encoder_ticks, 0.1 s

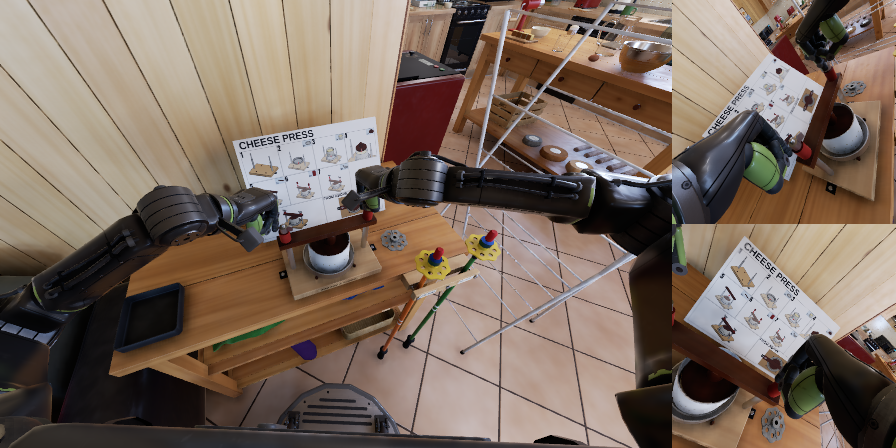R joints 89 37 -93 116 43 -64 68, 510 -47 205, 19 6 -98, 90 38 20, 0, tips 21 44 80, 18 44 123, 6 43 75, -10 40 66, -22 39 59. L joints 41 52 -39 135 43 -76 39, 435 152 200, 19 -9 -98, -89 39 -21, 0, tips 21 -44 81, 17 -47 124, 6 -44 75, -10 -40 66, -22 -39 60. Torso joints 436. Base. Head 2 49. Camera 99 3 602, 66 2 -75, 3 -100 0
3063,2473,992,3365,2542,1322,2817,0,21,44,80,18,44,123,6,43,75,-10,40,66,-22,39,59,2511,2642,1605,3586,2540,1179,2495,0,21,-44,81,17,-47,124,6,-44,75,-10,-40,66,-22,-39,60,436,0,0,2048,2070,2603

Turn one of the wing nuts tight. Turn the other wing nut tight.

3061,2467,994,3324,2553,1347,2789,0,22,44,81,17,47,124,6,43,75,-10,40,67,-22,39,60,2531,2615,1595,3545,2536,1180,2477,0,22,-45,81,17,-46,124,6,-44,74,-10,-40,66,-22,-39,61,436,0,0,2048,2068,2603
